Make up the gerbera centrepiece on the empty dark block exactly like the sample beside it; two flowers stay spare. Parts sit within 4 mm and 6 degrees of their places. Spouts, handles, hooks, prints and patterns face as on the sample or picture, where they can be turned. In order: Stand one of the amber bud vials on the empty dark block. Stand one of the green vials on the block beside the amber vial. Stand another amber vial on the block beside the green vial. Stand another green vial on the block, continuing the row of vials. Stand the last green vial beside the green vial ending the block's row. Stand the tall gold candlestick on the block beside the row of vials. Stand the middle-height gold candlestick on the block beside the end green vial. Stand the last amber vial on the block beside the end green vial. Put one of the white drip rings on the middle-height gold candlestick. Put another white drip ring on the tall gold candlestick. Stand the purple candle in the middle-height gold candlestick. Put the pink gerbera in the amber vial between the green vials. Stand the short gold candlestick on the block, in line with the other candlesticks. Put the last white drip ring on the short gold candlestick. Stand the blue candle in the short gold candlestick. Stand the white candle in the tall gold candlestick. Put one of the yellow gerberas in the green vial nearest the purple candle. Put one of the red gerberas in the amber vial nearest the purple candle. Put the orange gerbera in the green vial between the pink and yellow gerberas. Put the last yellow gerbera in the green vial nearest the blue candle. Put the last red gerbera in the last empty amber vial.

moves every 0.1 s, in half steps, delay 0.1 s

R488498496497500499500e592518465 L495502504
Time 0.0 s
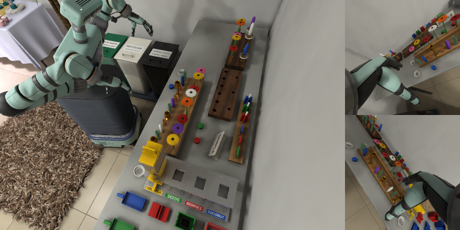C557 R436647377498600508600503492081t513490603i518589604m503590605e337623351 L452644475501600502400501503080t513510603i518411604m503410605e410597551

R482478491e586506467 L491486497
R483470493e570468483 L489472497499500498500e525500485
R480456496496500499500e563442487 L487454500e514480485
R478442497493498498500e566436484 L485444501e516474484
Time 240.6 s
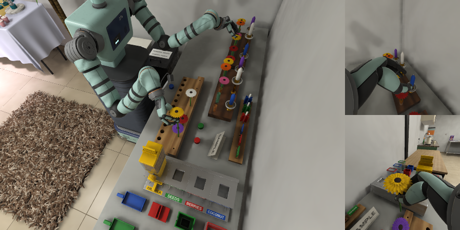C557 R499655351568571483475500403001t512529604i517542605m503544605e426680384 L581662489565570470459500409028t512481605i518440606m503440605e478669491

R563474575498478501500
R565484579498478501500
R565488579501478502500e541480519
R565490579501478502500t502506498i500502499e539478514
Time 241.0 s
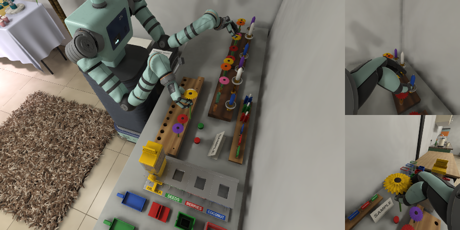C557 R513651368569572494491499400001t512529604i517542605m503544605e437676390 L581662489565570470459500409028t512481605i518440606m503440605e478669491

R564490577500478500500e539476514
R564490577500478500500t501507499i500499499m500498500e538476516
R565494579501478502500t500505499e537472514
R565498579503478501500e536470513
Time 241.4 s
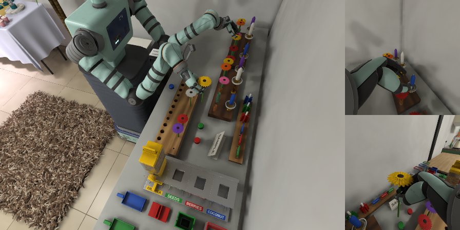C557 R530650388568573506510499400000t513532604i518545606m503544606e445671394 L581662489565570470459500409028t512481605i518440606m503440605e478669491

R564502577502478499500i500496499m501497499e533470512
R565508574500478500500e532468508
R562518573501478502500e527464497
R559530570501478502500e525464491
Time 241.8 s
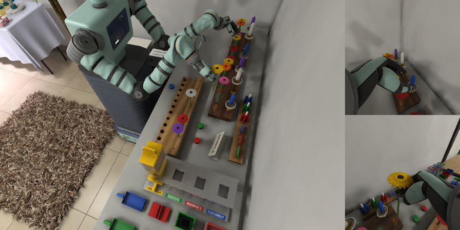C557 R543652403565574516524500403000t513531604i518543605m504544606e452664396 L581662489565570470459499409028t512481605i518440606m503440605e478669491

R550542559502482499500e515476495
R535554541502488499500e504494500
R520552526502492499500e498502501
R507544512
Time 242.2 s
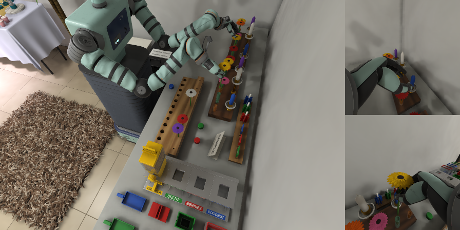C557 R552663413563574522533500406000t513531604i518543605m504544606e454661396 L581662489565570470459499409028t512481605i518440606m503440605e478669491

R501528502t500504499i499499499
R497512499500498500500
hold
hold
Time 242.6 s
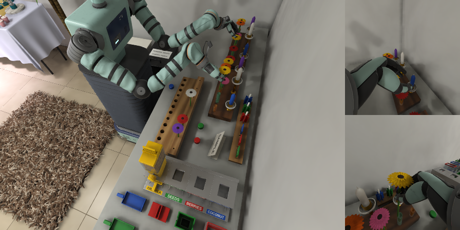C557 R552668413563574523534500406000t513531604i517544605m504544606e453663396 L581662489565570470459499409028t512481605i518440606m503440605e478669491

hold
R498498501496500500500
R498500501491500500500
R498500501488500498500
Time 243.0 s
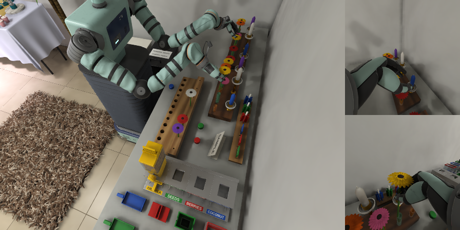C557 R552668413563575520534497406000t513531604i517544605m504544606e453663396 L581662489565570470459499409028t512481605i518440606m503440605e478669491

R497504499488500498500
R497516499491500500500
R498530501
R498542501
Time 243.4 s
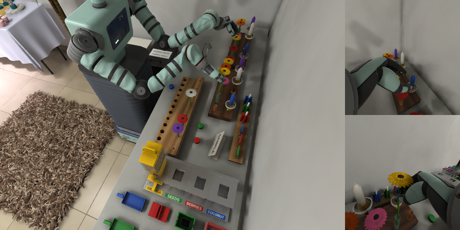C557 R552674413563576516534491406000t513531604i517544605m504544606e452664396 L581662489565570470459499409028t512481605i518440606m503440605e478669491

R496548502e491510495
R496550500e491508495
R497550499e493510499
R498550501e494508502
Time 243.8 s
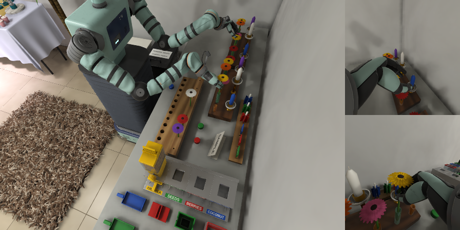C557 R552684413563576516534491406000t513531604i517544605m504544606e450666395 L581662489565570470459499409028t512481605i518440606m503440605e478669491

R498548501
R498538501
R496528502
R496512502
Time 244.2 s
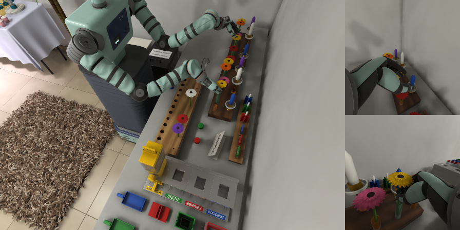C557 R552693413563576516534491406000t513531604i517544605m504544606e449668396 L581662489565570470459499409028t512481605i518440606m503440605e478669491

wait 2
Rt499502499i500499500m500499499
R498498501t500499500i500499500m500499500
Ri500501500m500501500
Rt500498500i500502500m500502500
Rt500498500i500503500m500503500
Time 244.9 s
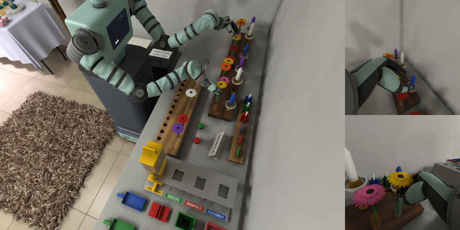C557 R552694413563576516534491406002t513530604i517545605m504544606e449669396 L581662489565570470459499409028t512481605i518440606m503440605e478669491

Rt500497500i500503500m500504500
Rt500492500i500509500m500511500
R496494502t500489500i500513500m500514500
R484490498t499492500
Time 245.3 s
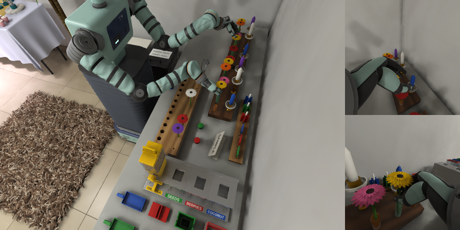C557 R552694413563576516534491406019t513523604i517554605m504555606e449669396 L581662489565570470459499409028t512481605i518440606m503440605e478669491

R472486495
R466484491
R463478490
R464464492e483508481
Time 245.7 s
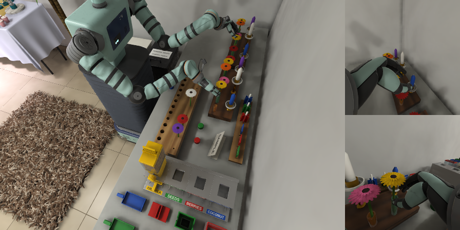C557 R545691411563576516534491406029t512518604i517560605m504560606e444672393 L581662489565570470459499409028t512481605i518440606m503440605e478669491

R469446494e491500484
R478422494500502500500e504494494
R481406491502506499500e512490503
R467414479501514497500e506500508
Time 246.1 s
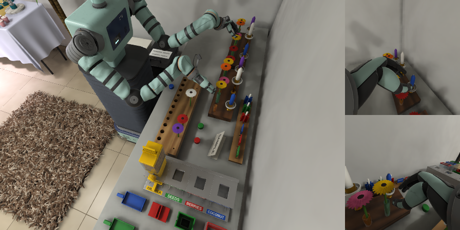C557 R540675409564575515532492406030t512518604i517560605m504560606e443672391 L581662489565570470459499409028t512481605i518440606m503440605e478669491

R446434467501522497500e490514511
R427462453503528497500
R417488445505534496500
R413508442505536496500
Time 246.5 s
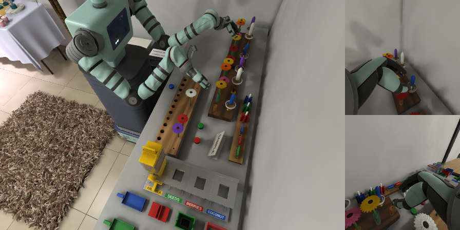C557 R528666401567574506516493402030t512518604i517560605m504560606e437678394 L581662489565570470459499409028t512481605i518440606m503440605e478669491

R413520442505536496500e442542508
R416530443505536496500
R417536445503536497500
R420544447503534497500
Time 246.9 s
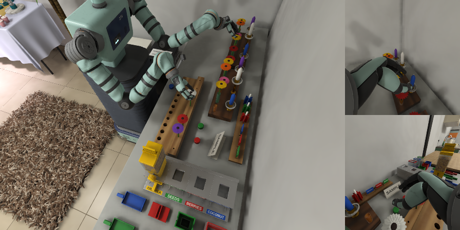C557 R507672386569571489487497401030t512518604i517560605m504560606e423687397 L581662489565570470459499409028t512481605i518440606m503440605e478669491

R424552450503532497500e428532516
R435566456503528497500e428526514
R451578467503522497500e433522516
R473580479502514499500e449516513
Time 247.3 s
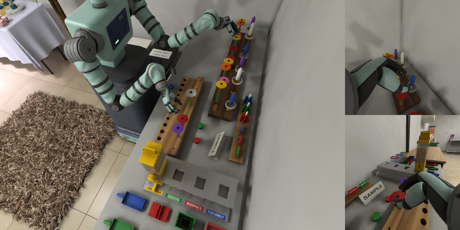C557 R495684377568570478469500405030t512518604i517560605m504560606e407693399 L581662489565570470459499409028t512481605i518440606m503440605e478669491

R496572491e471510513
R511552495e490504507
R515532495
R510514498
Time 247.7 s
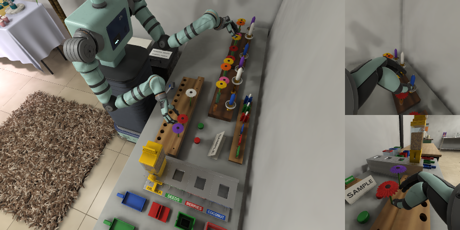C557 R495699374567570475465500406030t512518604i517560605m504560606e404694401 L581662489565570470459500409028t512481605i518440606m503440605e478669491

hold
hold
hold
hold
hold
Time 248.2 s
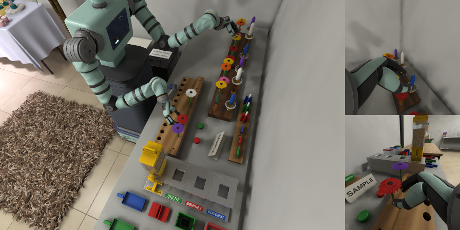C557 R495700373567570476465501406030t512518604i517560605m504560606e404694401 L581662489565570470459500409028t512481605i518440606m503440605e478669491

hold
R501496502
hold
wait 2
R504504500t500505500i500495500m500494499
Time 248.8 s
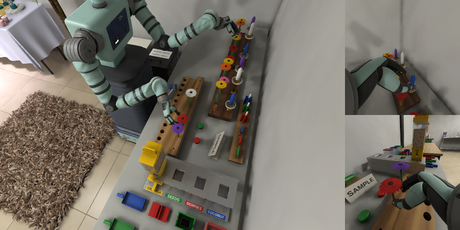C557 R496700374567570476465501406030t512518604i517560605m504560606e404694401 L581662489565570470459500409028t512481605i518440606m503440605e478669491

R512510497499500503500
R513512494t500505500i500495500m500494500
R513510494t500504500i500495500m500495500
R512510497t500504500i500495500m500495500
